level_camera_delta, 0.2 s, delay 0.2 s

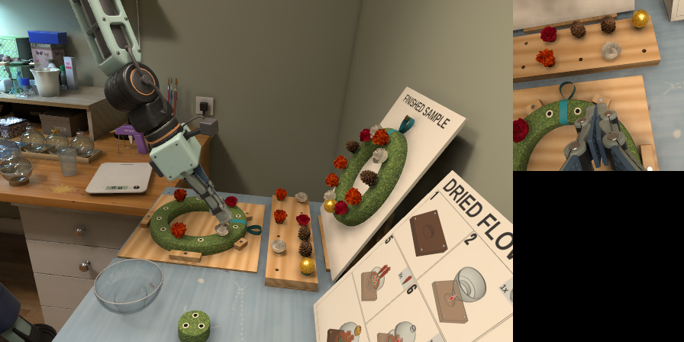R -41 350 589, 55 83 4, 7 0 -100, 0. Camera 410, 3 40 92, 100 -7 0

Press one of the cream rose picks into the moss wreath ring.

R500516500500500500500
